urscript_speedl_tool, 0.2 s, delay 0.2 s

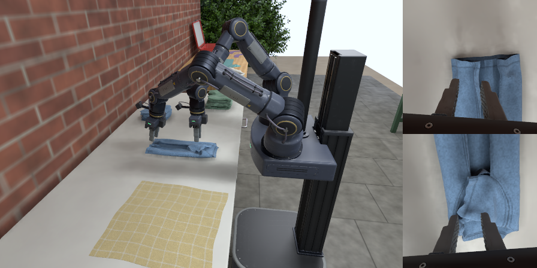R -33 568 1073, -1 100 -1, 23 1 97, 30. L -242 572 1100, -23 96 15, 35 -6 93, 30. Base. Camera 1457, -1 46 89, 100 3 0

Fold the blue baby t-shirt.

speedl(in_tool([-0.033, 0.089, -0.031, 0.08, 0.03, -0.64]), a=5) # right
rq_move(185) # right
speedl(in_tool([-0.068, -0.070, -0.070, -0.06, -0.04, 0.54]), a=5) # left
rq_move(186) # left
set_base([0.000, 0.000, 0.00])
